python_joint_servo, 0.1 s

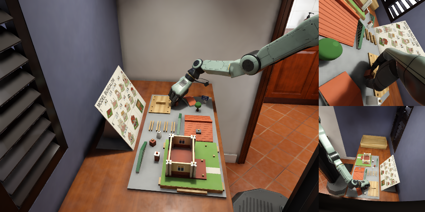R joints 31 38 37 46 -66 -117, 706 -218 37, 32 -11 -94, 45 89 5, 19, tips 20 29 148, 20 82 150, 8 52 89, -13 49 80. Torso joints 811. Base. Camera 419 915 809, 27 -78 -57, -95 -32 -1
arm.servo_j([0.545, 0.664, 0.638, 0.806, -1.153, -2.039])
arm.gripper.move(0.019)
arm.move_thumb(0.020, 0.029, 0.148)
arm.move_index(0.020, 0.082, 0.150)
arm.move_middle(0.008, 0.052, 0.089)
arm.move_ring(-0.013, 0.049, 0.080)
torso.move(0.811)
base.move(0.000, 0.000, 0.000)

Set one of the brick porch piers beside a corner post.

arm.servo_j([0.544, 0.666, 0.631, 0.807, -1.148, -2.044])
arm.gripper.move(0.012)
arm.move_thumb(0.019, 0.033, 0.148)
arm.move_index(0.021, 0.076, 0.150)
